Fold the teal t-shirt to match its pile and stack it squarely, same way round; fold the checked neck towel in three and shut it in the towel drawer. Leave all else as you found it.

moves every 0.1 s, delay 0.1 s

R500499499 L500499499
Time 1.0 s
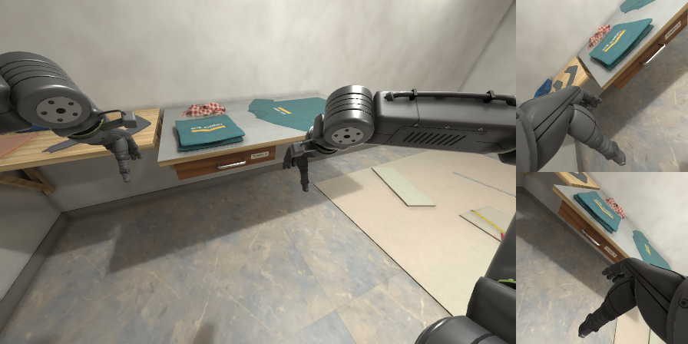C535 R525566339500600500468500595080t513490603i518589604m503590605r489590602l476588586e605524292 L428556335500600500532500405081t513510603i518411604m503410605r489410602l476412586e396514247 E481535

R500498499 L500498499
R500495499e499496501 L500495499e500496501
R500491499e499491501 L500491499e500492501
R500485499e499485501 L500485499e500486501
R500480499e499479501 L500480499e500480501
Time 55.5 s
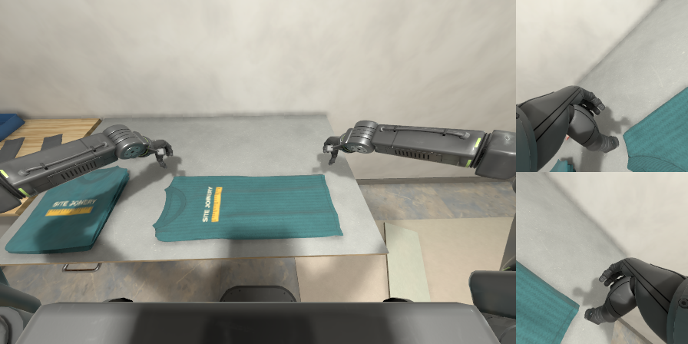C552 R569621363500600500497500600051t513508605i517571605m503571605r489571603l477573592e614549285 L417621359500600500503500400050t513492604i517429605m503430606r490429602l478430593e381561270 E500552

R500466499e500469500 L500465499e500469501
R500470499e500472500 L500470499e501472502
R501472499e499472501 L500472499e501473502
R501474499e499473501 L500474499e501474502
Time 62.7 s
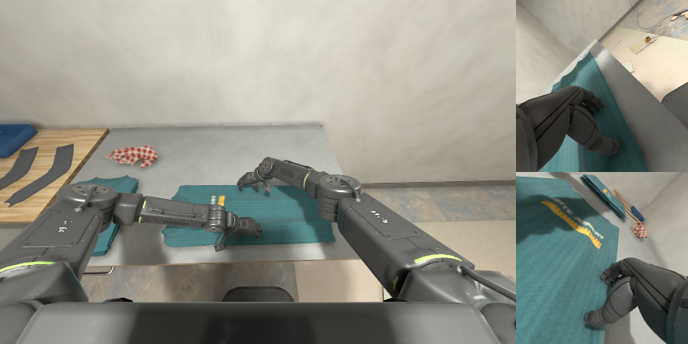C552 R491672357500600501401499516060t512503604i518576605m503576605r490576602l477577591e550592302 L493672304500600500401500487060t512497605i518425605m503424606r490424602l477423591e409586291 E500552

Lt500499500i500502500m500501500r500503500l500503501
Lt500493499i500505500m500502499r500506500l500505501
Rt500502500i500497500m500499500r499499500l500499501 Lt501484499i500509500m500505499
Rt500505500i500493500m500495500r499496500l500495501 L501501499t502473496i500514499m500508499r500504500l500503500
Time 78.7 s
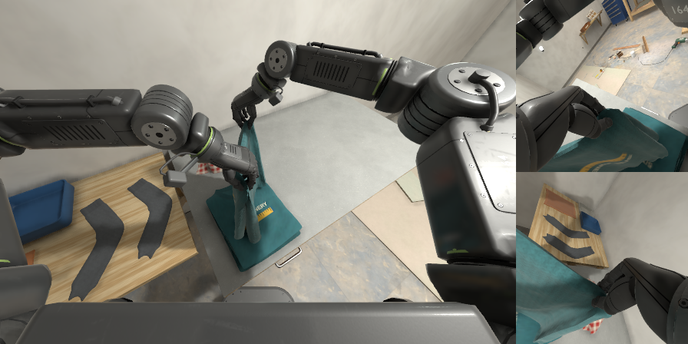C552 R492581356500600501401500516003t511527605i518542605m505542606r489540602l476540592e574537309 L493582304500600500401500486000t518464603i518449607m503454605r489459603l477459592e398537290 E500552

hold
hold
Rt506536482
hold
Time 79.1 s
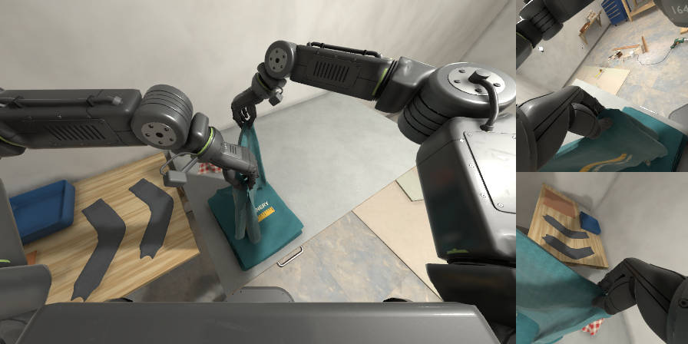C552 R492581356500600501401500516003t511527605i518542605m505542606r489540602l476540592e574537309 L493582304500600500401500486000t518464603i518449607m503454605r489459603l477459592e397537290 E500552

hold
hold
hold
hold
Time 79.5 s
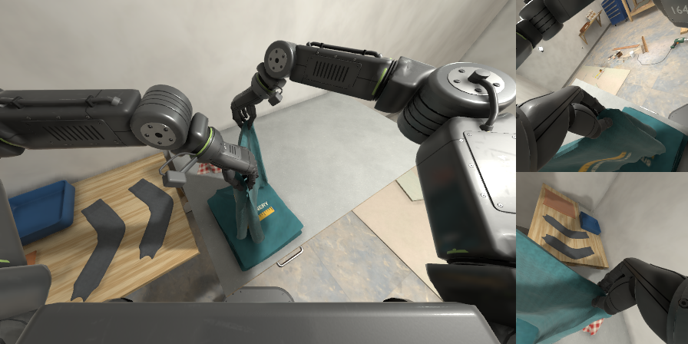C552 R492581356500600501401500516003t511527605i518542605m505542606r489540602l476540592e574537309 L493582303500600500401500486000t518464603i518449607m503454605r489459603l477459592e397537290 E500552

hold
hold
hold
hold
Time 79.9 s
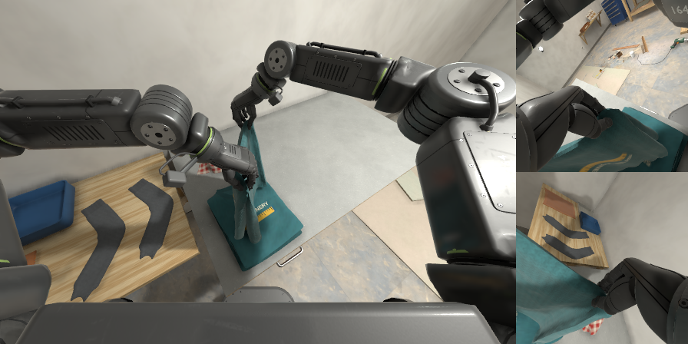C552 R492581356500600501401500516003t511527605i518542605m505542606r489540602l476540592e574537309 L493582303500600500401500486000t518464603i518449607m503454605r489459603l477459592e397537289 E500552

hold
hold
hold
hold
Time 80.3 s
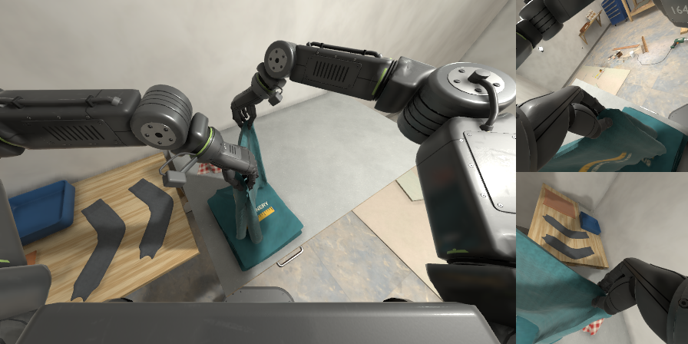C552 R492581356500600501401500516003t511527605i518542605m505542606r489540602l476540592e574537309 L493582303500600500401500486000t518464603i518449607m503454605r489459603l477459592e397537290 E500552

hold
hold
hold
hold
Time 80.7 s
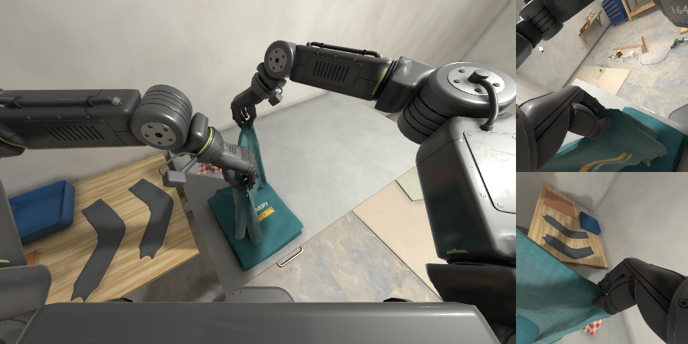C552 R492581356500600501401500516003t511527605i518542605m505542606r489540602l476540592e574537309 L493582303500600500401500486000t518464603i518449607m503454605r489459603l477459592e397537289 E500552

hold
hold
R501499501500502500500 L497499501500501500500
R501500504499504501500 L494498504500503501500
R501499508499507501500 L488497508500506501500
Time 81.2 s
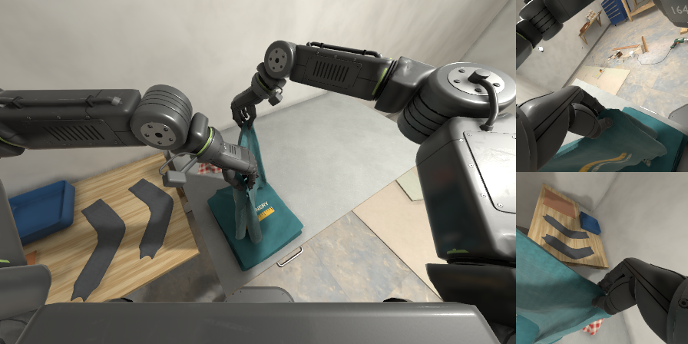C552 R492581356500600501401500516003t511527605i518542605m505542606r489540602l476540592e574537309 L493582304500600500401500487000t518464603i518449607m503454605r489459603l477459592e397537289 E500552

R502499511500510502500 L484497511500508502500
R502498514500512503500 L480497514500510503500
R503497516501514503500 L477498517500511504500
R503497516501514504500 L476498519501511504500
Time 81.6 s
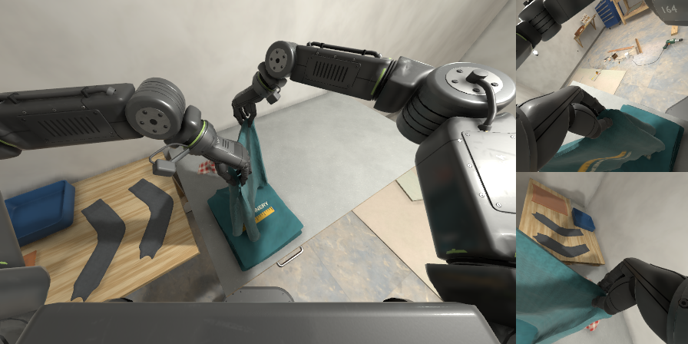C552 R492581360498600500403498525003t511527605i518542605m505542606r489540603l476540592e573537309 L488581307498600500400498494000t518464603i518449607m503454605r489459603l477459592e395539288 E500552

R503497516501515504500 L475498520501511504500
R503498515501515504500 L475498520501511504500
R502498515501515503500 L475498521501512504500
R502499514502515503500 L476499521502512504500
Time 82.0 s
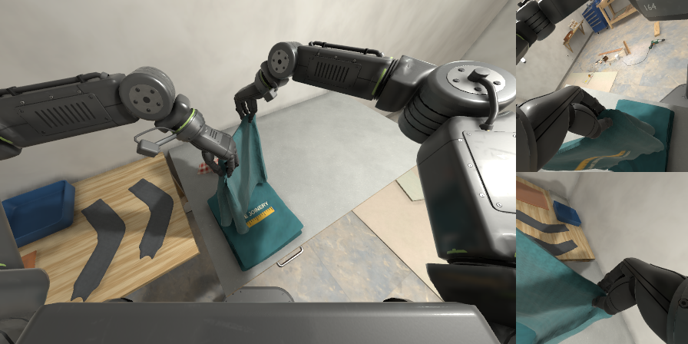C552 R492580365494600501409494540003t510527605i518542605m505543606r489540603l476540592e574536309 L480580313494600501400494506000t518464603i518449607m503454605r489459603l477459592e393541286 E500552

R502499513502515503500e497492499 L476499522502511503500
R503499512502515504500e497491499 L476499522502511503500e501499501
R502498512502515504500 L476499523502510503500e503495502
R502499511502515504500 L477499523502511504500e503492502
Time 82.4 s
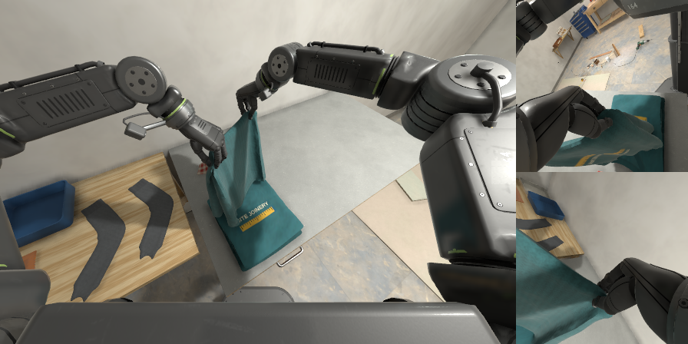C552 R493580370491600504417490554003t510527605i518542605m505543606r488540603l476540592e573534308 L472580321491600504402491519000t518464603i518449607m503454605r489459603l477459592e392542286 E500552

R502499510502515503500 L477500523503510504500e505489503
R502500510502515503500 L478499524503510503500e506486503
R501500509502515503500 L478500524503510503500e507486504
R501500508502515503500 L478500524503510503500e508487505
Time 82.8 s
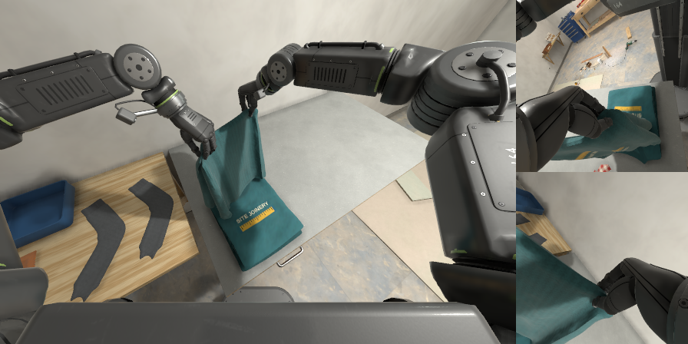C552 R493580374488599508427486567003t510527605i518542605m505543606r488540603l476540592e572531307 L465581329489599507405487529000t518464603i518449607m503454605r489458603l477459592e393539286 E500552

R501500508503515503500 L478500525503510503500e509488506
R501501507503516503500 L478501525504510503500e510488507
R500501507503516503500 L479501526504510503500e511488507
R499501506503515502500 L479501526504510502500e512489508
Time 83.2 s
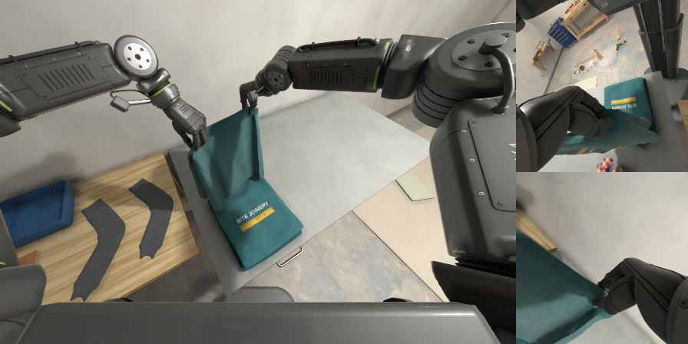C552 R493581377487598511438483576003t510527605i518542605m505543606r488541603l476540592e569526307 L458581336487599510409484538000t518464603i518450607m503454605r489458603l477459592e396535288 E500552

R499501506503515502500e488497501 L480501526504509502500e513490509
R499502505502514502500e490502502 L481501525504509502500e514490509
R499502504502513502500i498480490e493506503 L484502523504508502500e515489509
R499502503502511502500e494507503 L487501519503507502500e514489508
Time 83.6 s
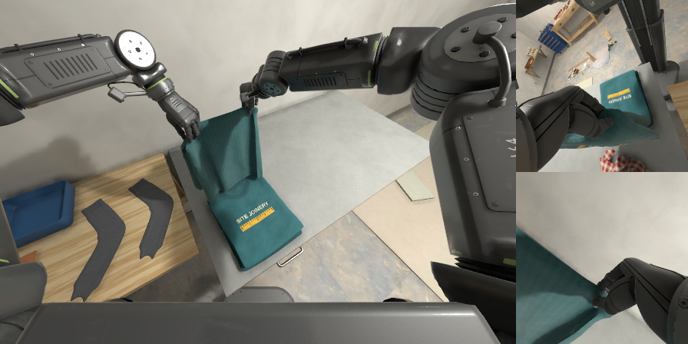C552 R492582380487598517453479586003t509527604i518542605m505543607r488541603l476540592e566523306 L451582346487598516414481548000t518464603i518450607m503454605r489458603l477459592e399532290 E500552

R499500502502509501500 L491500514503505501500e512491507
Rt508536482i498480490 L494500508e508494505
R501499499501503501500m499487493
L499499500
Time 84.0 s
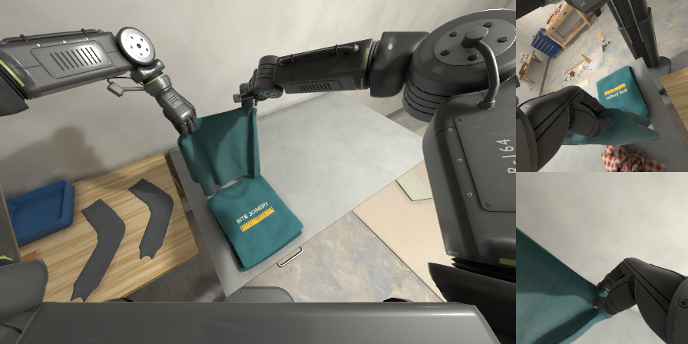C552 R491582381487597520463477590003t509527604i517541605m505543606r488541603l476540592e564524307 L447582351487597520418478553000t518464603i518450607m503454605r489458603l477459592e402529291 E500552

Rt508537482
hold
hold
Rr501497499
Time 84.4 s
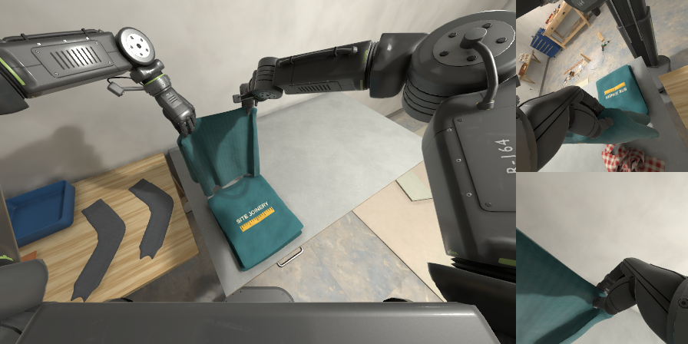C552 R492582381487597520464476590003t509527605i518541605m505543607r488541603l476540592e564525307 L447583352487597520418478553000t518464603i518450607m503454605r489458603l477459592e403529292 E500552

Rm500486493
R502500498 L502499498
hold
Rt508538481i497480489
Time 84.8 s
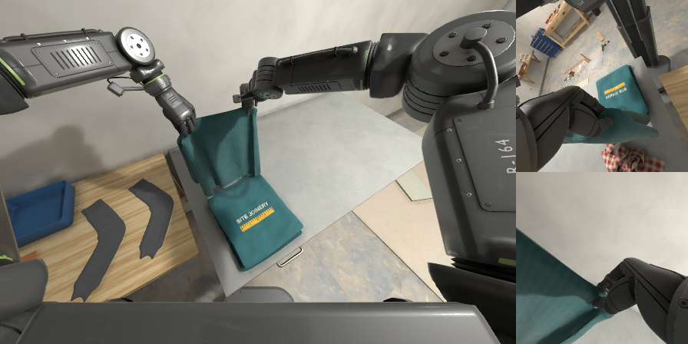C552 R492582381487597520464476590003t509527605i518541605m503543607r488541603l476540592e564525307 L447583352487597520418478553000t518464603i518450607m503454605r489458603l477459592e403529292 E500552

R502499498
L501499498
hold
hold
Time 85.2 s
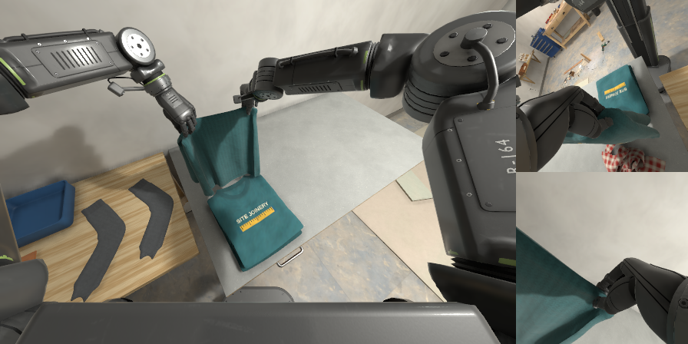C552 R492583381487597520464476590003t509527605i518541605m502542607r488541603l476540592e564525307 L447583352487597520418478553000t518464603i518450607m503454605r489458603l477459592e403529292 E500552

hold
hold
hold
hold
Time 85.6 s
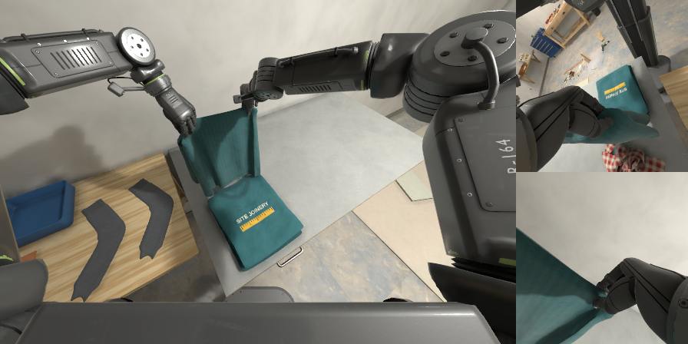C552 R492582381487597520464476590003t509527605i518541605m502542607r488541603l476540592e564525307 L447583352487597520418478553000t518464603i518450607m503454605r489458603l477459592e403529292 E500552

hold
hold
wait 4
R502501498e502508502 L501501498
R502504498e503511503 L501504498500501501500
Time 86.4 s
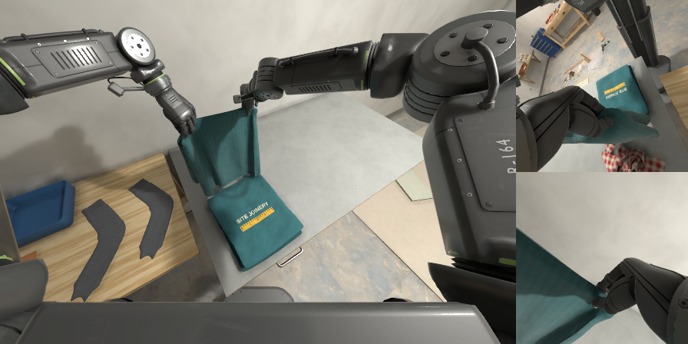C552 R492582381487597520464476590003t509527605i518541605m502542607r488541603l476540592e564525307 L447583352487597520418478553000t518464603i518450607m503454605r489458603l477459592e403529292 E500552

R502508497e505515504 L502507497
R502510497501500500500e505516505 L502510497501502501500
R503514496e506516504 L503513496501502501500
R504516495501500501500e505513503 L503516495501502501500
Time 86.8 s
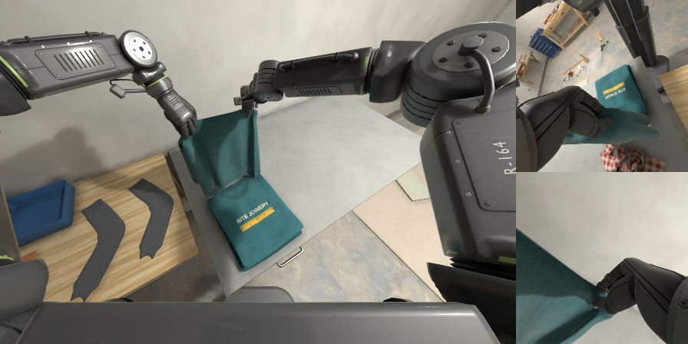C552 R492584381487597520464476590003t509527605i518541605m502542607r488541603l476540592e566528308 L447584352486597520419477554000t518464603i518450607m503454605r489458603l477459592e403529292 E500552

R505518493501500501500 L504517493501502501500
R506518491 L505518491501502501500
R508518488 L508518487500502501500
R510519484 L510519484500502501500
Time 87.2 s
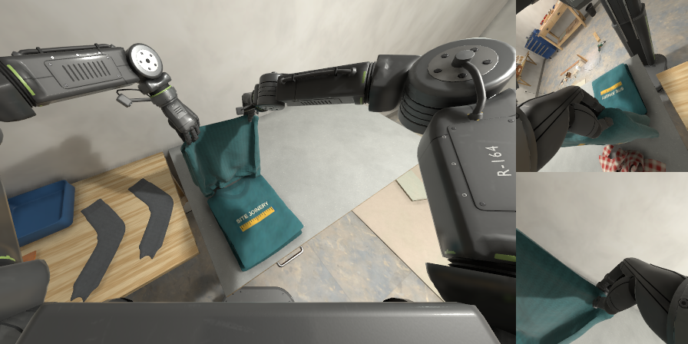C552 R493590380486597522464475590003t509527605i518541605m502542607r488541603l476540592e568531308 L448590350486597522420476555000t519464603i518450607m503454605r489458603l477459592e402531292 E500552

R513519481501500501500 L513519480500503501500
R515519478 L515519478e497504499
R516520476 L516519476500503501500e498502499
R516520475 L516520476e499502500
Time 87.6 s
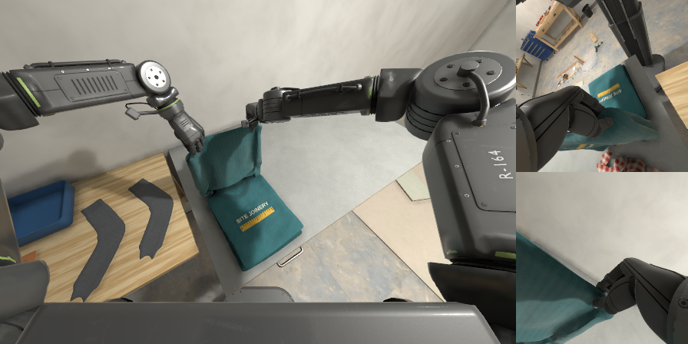C552 R496596375486596522464474590003t509527605i518541605m502542607r488541603l476540592e573535308 L451596345485596522422475558000t519464603i518450607m503454605r489458603l477459592e401532291 E500552

R516521475 L515521476500503501500e500503501
R516522476 L515522476
R516523476 L515522476500503500500
R516524476500500500500 L516523475500503500500
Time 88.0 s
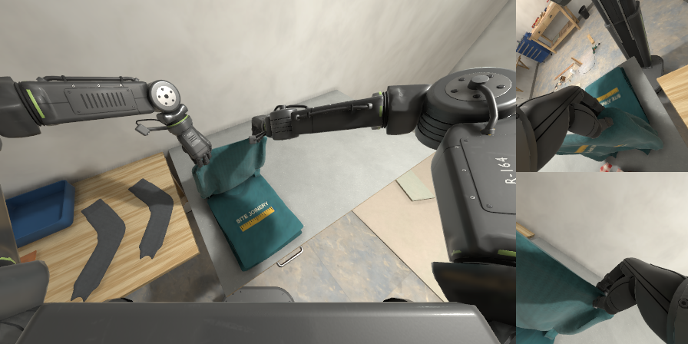C552 R501603368485596523464473590002t509527605i518541605m502542607r488541603l476540592e580539307 L456603338485596523424474560000t519464603i518450607m503454605r489458603l477459592e400533291 E500552

R516525475 L516524475500503500500
R516525475e516517495 L516524474500503501500
R516524476e517516494 L516524475500503501500
R515522477e515515494 L515522477
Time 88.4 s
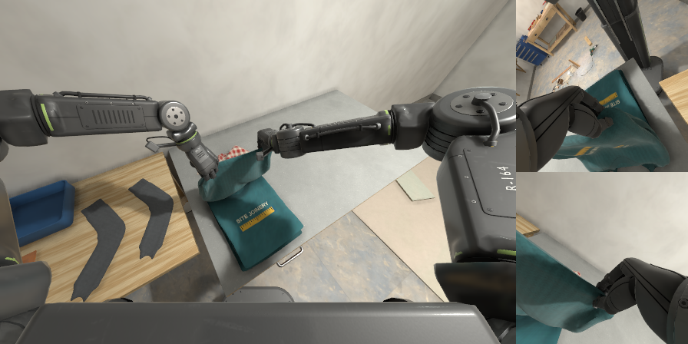C552 R506610360485596523464473590002t509527605i518541605m502542607r488541603l476540592e586544305 L461611331485596523426474562000t519464603i518450607m503454605r489458603l477459592e400535292 E500552

R512518481e512514495 L512518481499502500500
R509514485e509511496 L509514485499502500500
R506509490e506508497 L506509489
Re503504499 Le503500502
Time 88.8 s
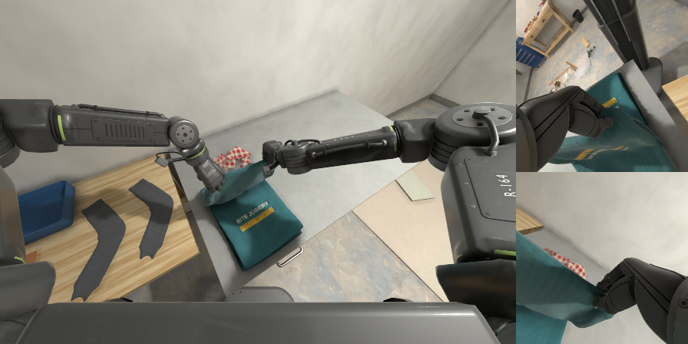C552 R510617354485596523464473590002t509527605i518541605m502542607r488541603l476540592e590549304 L465617325485596523428473564000t519464603i518450607m503454605r489458603l477459592e401537294 E500552

hold
hold
hold
L500499499
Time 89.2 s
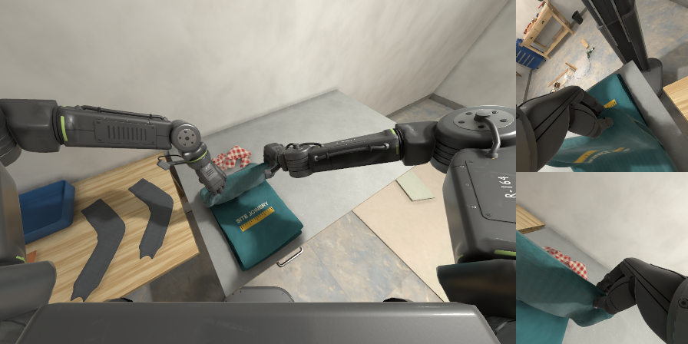C552 R510618353485596523464473590002t509527605i518541605m502542607r488541603l476540592e591550303 L465618324485596523428474565000t519464603i518450607m503454605r489458603l477459592e402537294 E500552

hold
hold
R500499499 L500499500
R499499499 L499499500
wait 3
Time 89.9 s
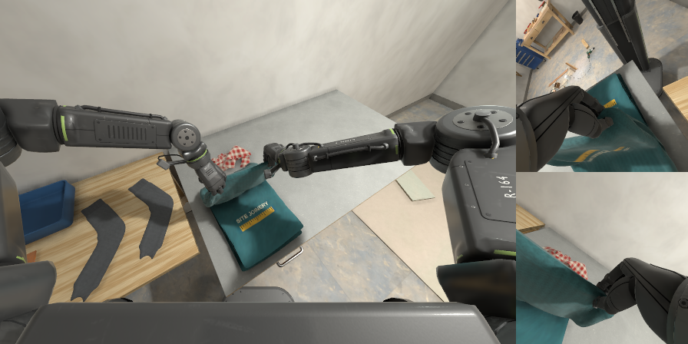C552 R510618353485596523464473590002t509527605i518541605m502542607r488541603l476540592e591550303 L465618324485596523428474565000t519464603i518450607m503454605r489458603l477459592e402537294 E500552

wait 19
R502502497501500501500 L502502496
R504505494 L504505493e500508502
R507509489 L507509489501501501500e500513503
R510513485 L509512485
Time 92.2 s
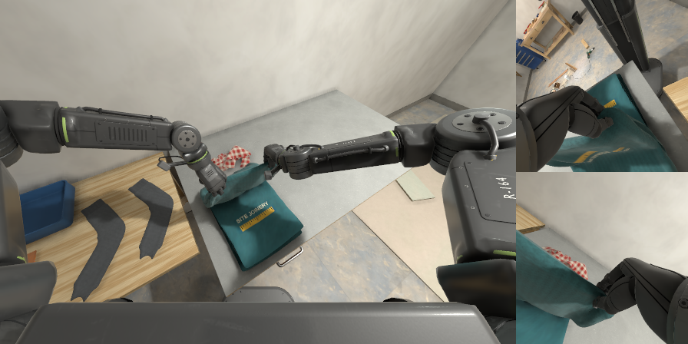C552 R511619353485596523464473589002t509527605i518541605m502542607r488541603l476540592e592551303 L466619323485596523428474565000t519464603i518450607m503454605r489458603l477459592e402537294 E500552

R512516482 L511516482501502501500
R513519480501500500500 L513518480
R514520479 L513520479500502501500
R514520478501500501500e511516491 L514520478
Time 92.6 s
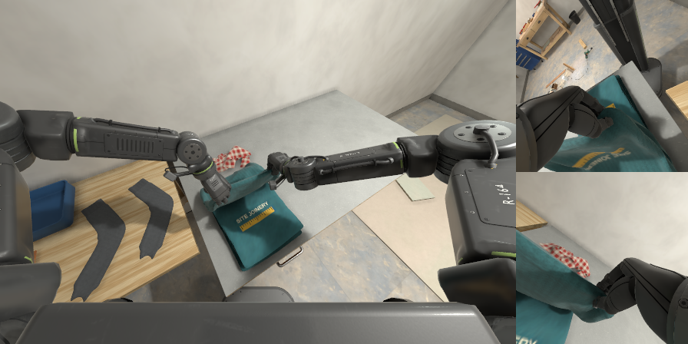C552 R514624347485596524464472589002t509527605i518541605m502542607r488541603l476540592e595555301 L469624318484596524430472566000t519464603i518450607m503454605r489458603l477459592e403541296 E500552

R514520478 L513519478501502501500
R513520478 L513519478501502501500e507516507
R513519479 L513519478501502501500
R513519479501500500500 L513519478
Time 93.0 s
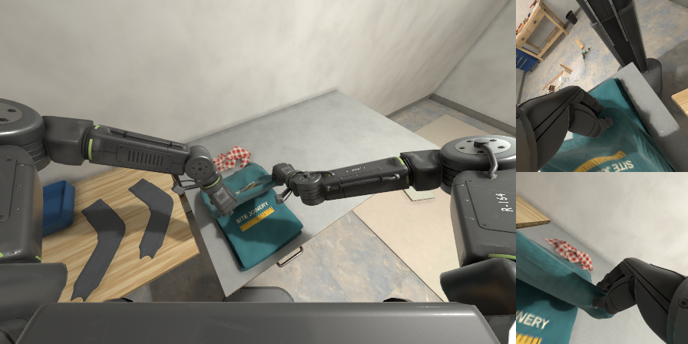C552 R518631341484596525465471589002t509527605i518541605m502542607r488541603l476540592e599560298 L473631312484596525432471567000t519464603i518450607m503454605r489459603l477459592e406543298 E500552

R513519479 L513519479501502501500
R513519479501500501500 L513519479
R513519479 L513519479e512516508
R513518479501500501500e508511490 L513518479500502501500e510521506
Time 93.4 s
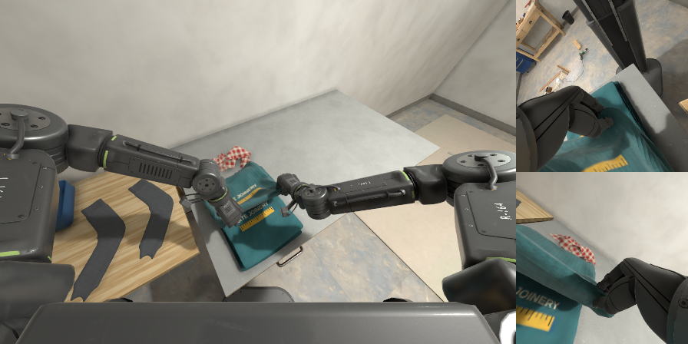C552 R522637335484595526465470589002t509527605i518541605m502543607r488541603l476540592e603565294 L477637306483595526433470568000t519463603i518450607m503454605r489459603l477459592e409548301 E500552

R513518479e509512488 L513518479
R513518479 L513517479
R513518480 L512518479501501500500
R513518480501500501500 L513518479501502500500
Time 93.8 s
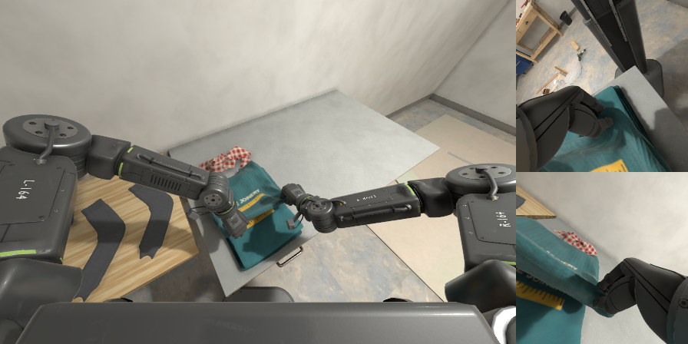C552 R526643329483595526465469588002t509527605i518541605m502543607r488541603l476540592e606569290 L481643299483595526435469569000t519463603i518450607m503454605r489459603l477459592e413554303 E500552

R513518480 L512518479501502501500
R512518479 L512517480
R512517480501500500500e510516481 L512517480501501501500
R512517480 L512517480
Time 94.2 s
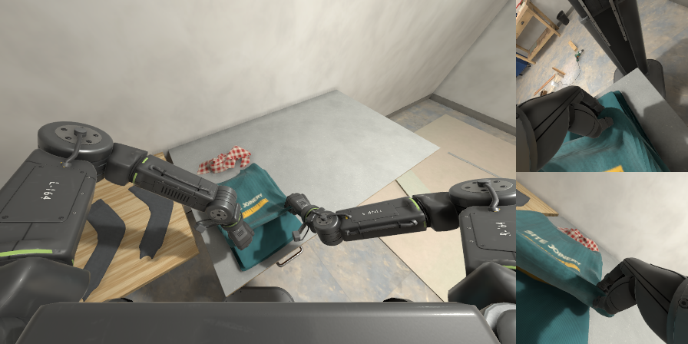C552 R530649323482595527465468588002t509527605i518541605m502543607r488541603l476540592e609573285 L485649293482595527436468570000t519463603i518450607m503454605r489459603l477459592e418559305 E500552

R512517480501500500500 L512517480501501501500
R512517481501500501500 L512516481
R511516482 L511515482500502501500
R510514484 L510514483
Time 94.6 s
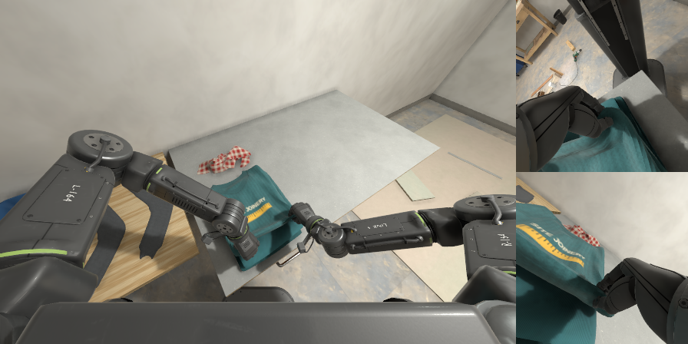C552 R533654318482594528465467588002t509527605i518541605m502543607r488541603l476540592e612578280 L489653289481594528437467570000t519463603i518450607m503454605r489459603l477459592e423565307 E500552

R508511486 L508512485
R506508489 L506509488
R504505492
L501502496501500500500
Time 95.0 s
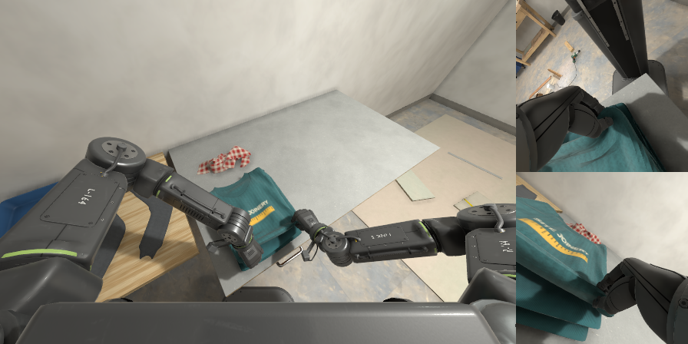C552 R536658314481594528465467588002t509527605i518541605m502543607r488541603l476540592e614580276 L491658284481594528438466571000t519463603i518450607m503454605r489459603l477459592e427570307 E500552

hold
hold
hold
hold
hold
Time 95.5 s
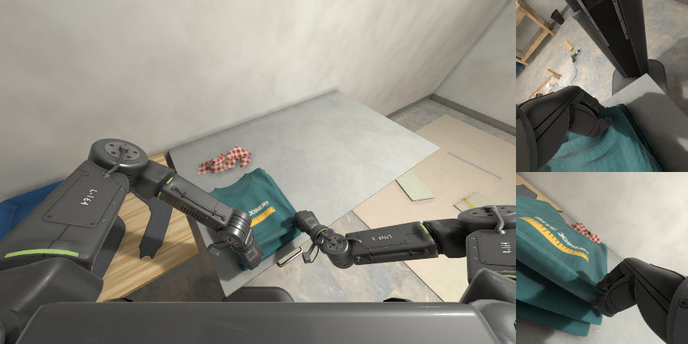C552 R537658313481594528465467588003t509527605i518541605m502543607r488541603l476540592e614580275 L492658283481594529438466571000t519463603i518450607m503454605r489459603l477459592e428570307 E500552

L499500499
hold
L499501498
hold
hold
L499500499
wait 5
R500502498501500501500 L500502497
R500505496502500501500 L501505495501500501500
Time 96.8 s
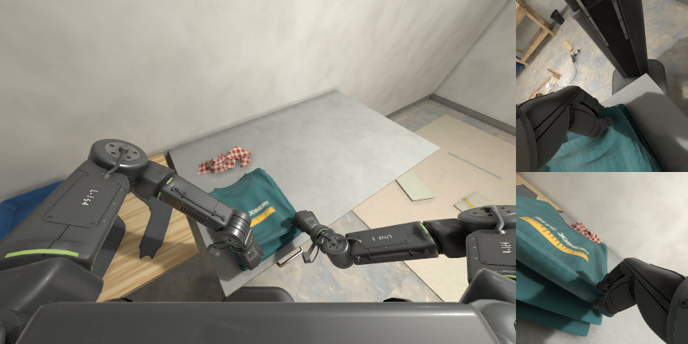C552 R537658313481594528465467588003t509527605i518541605m502543607r488541603l476540592e614580275 L492658283481594529438466571000t519463603i518450607m503454605r489459603l477459592e427571307 E500552

R501508495503500501500 L501508494502500501500
R501508494503500501500 L501508494503500501500
R501506495 L500506495502500501500
hold
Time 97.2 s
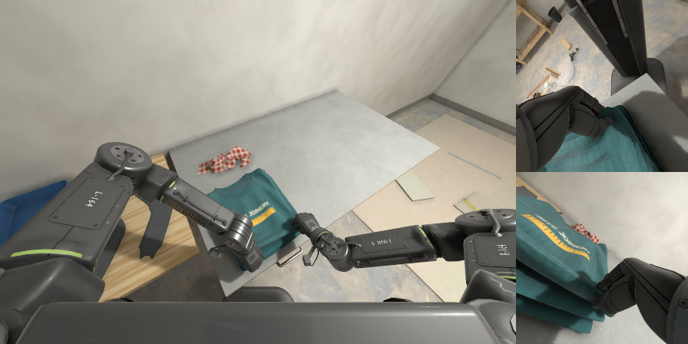C552 R537660312480593531466464587003t509526605i518541605m502543607r489540603l476540592e614582274 L492661282480593531439464570000t519464603i518449607m503454605r489459603l477459592e429573307 E500552

hold
hold
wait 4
Rt507535484i497484492m502489494r501500500l500502501 Lt498477487i499521491m501508496r500499500l499498500
Rt505517495i499501499m501504499r499512501l497511502 L500500499t496495497i500506497m500495499r500492501l497488502
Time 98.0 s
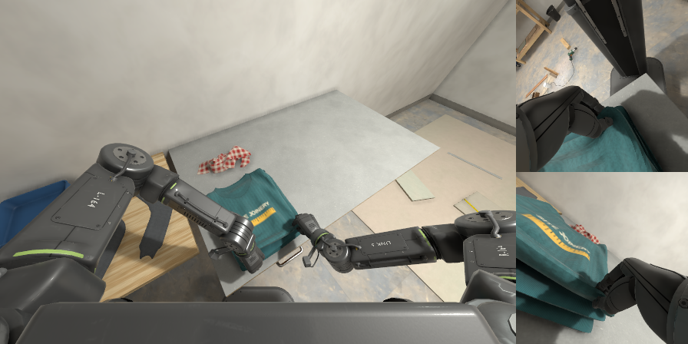C552 R537660312480593532466463586003t509526605i518541605m502543607r489540603l476540592e614583274 L492661282479593531439463570000t519464603i518449607m503454605r489459603l477459592e429573307 E500552

Rt504490500i500523502m500520500r498527501l499526501 Lt494520502i501486499m500484500r500478501l498474502
R500501498t503477500i500527501m501526499r499528500l500529499 Lt495531502i502478499m500474500r499472500l501473500
Rt502474499i499527498m501522498r501516498l503520498 Lt495532501i501478499m500478500r501480499l502483498
Rt501485499i499514498m501517497r503508498l502510498 Lt498519499i500488499m500488499l502492498
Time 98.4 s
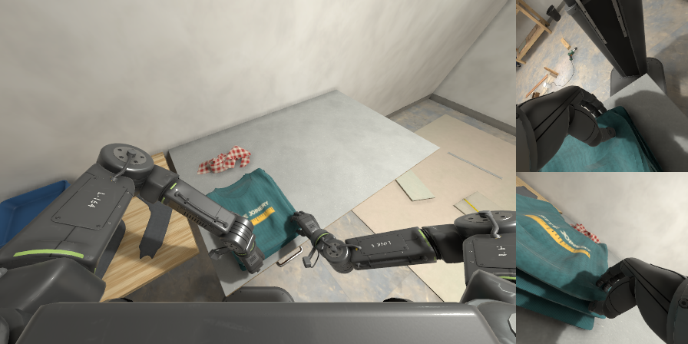C552 R537661311480593532466463587028t512519605i518560607m503560607r487564604l474564594e614583274 L492661282479593531439463570029t514479604i517438606m503439606r489438604l475435594e429573307 E500552

Rt500496499m500507499r502505499l502504499 Lt500505500i500497500r501495499l501494498
Ri500501500m500501500
Rl501502500
R500499500499500500500l500501500 L499499499499500499500t500499500
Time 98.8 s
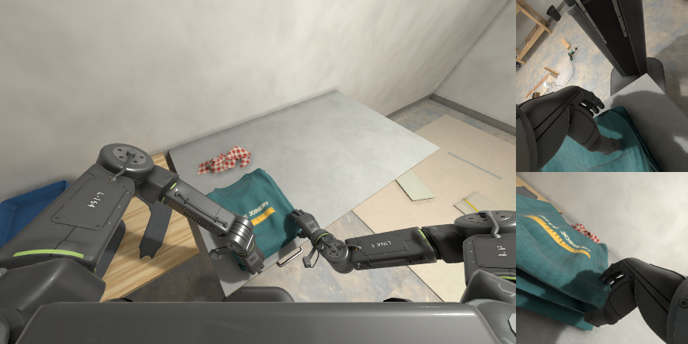C552 R537661311480593531466463587056t513505604i517574605m503574605r490573603l477574592e614583274 L492661282480593531439463570056t513495605i517426606m503427605r490427603l477425591e429573307 E500552

R500499500498500499500 L499499499498500499500
L499499499498500498500
R499498498498500498500 L500499499498500498500
R500498498497500498500 L500498499498500498500
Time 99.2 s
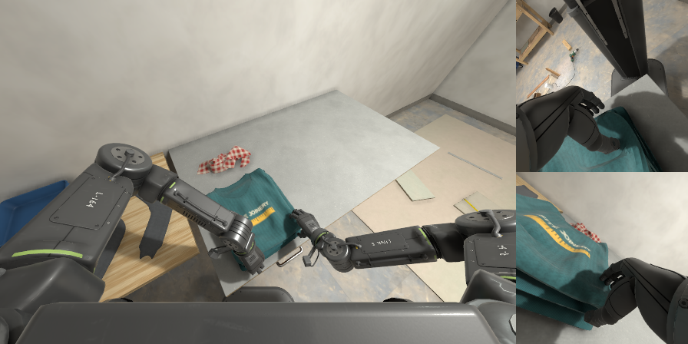C552 R537661311480593530466465587055t512505604i517574605m503573605r490573603l477575592e614582274 L492661282481594529439465571055t513495605i517427606m503427605r490426602l477425591e429573307 E500552

R500497497497500498500 L500497498497500498500
R500496497497500498500 L500496497
R500493497498500498500 L501493497497500498500
R501489496498500498500 L502490495497500498500
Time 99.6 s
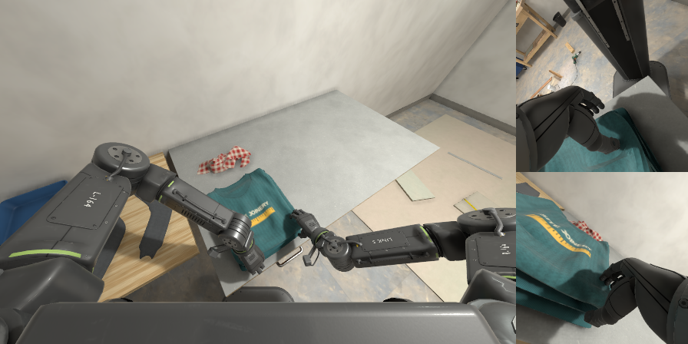C552 R538660311483595527465469588055t512505604i517574605m503573605r490573603l477575592e614581275 L492660281482595527438468572056t513495605i517427606m503427605r490426602l477425591e428573307 E500552

R502484495497500498500 L502485495497500498500
R503479494496500498500e510488492 L503479494496500498500
R503473494495500497500 L503473493495500497500
R503467493494500496500 L503467493494500496500
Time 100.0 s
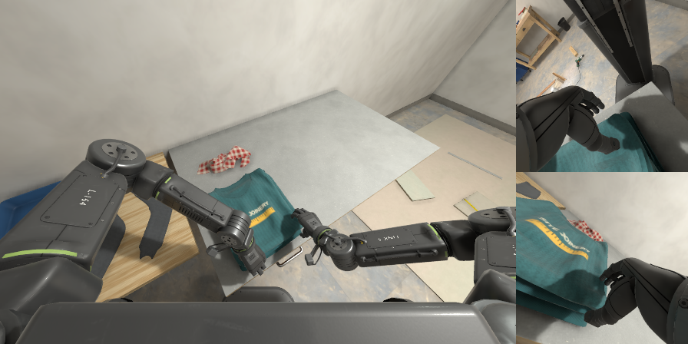C552 R539655309485596523464472589055t512505604i517574605m503573605r490573603l477575592e616578274 L493655280485596523437472573056t513495605i517427606m503427605r490426602l477425591e427570307 E500552

R504461496493500495500 L501461493493498495500
R507455500492500495500 L498456494493492493500e474475495
R510453505492499494500 L493453494493486492500e465475489
R513454509492499495500 L487455492494481492500
